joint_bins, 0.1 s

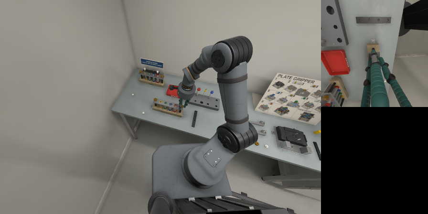R joints 54 -76 34 118 -8 33 82, 460 -6 120, 1 0 -100, -93 -36 -1, 28. Torso joints 855. Camera 9 165 825, 54 -2 -84, -5 -100 0

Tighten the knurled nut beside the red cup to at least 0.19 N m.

127 129 127 129 129 127 85 56 128
